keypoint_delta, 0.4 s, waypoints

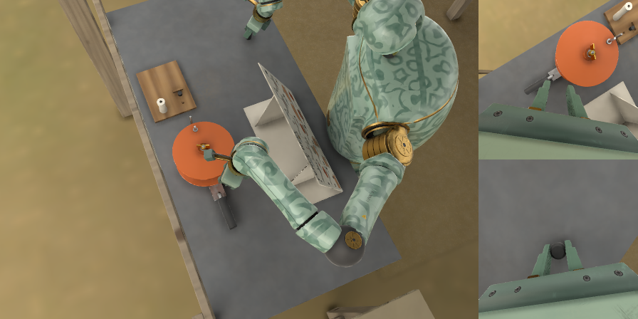R 62 1239 1009, -31 94 15, 43 0 90, 26. L -19 1054 365, -32 94 13, 37 0 93, 32. Base. Camera 1276, 2 93 36, 100 -2 0

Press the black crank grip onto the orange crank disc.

R499491500512500524489499477 L500500500 B500500500
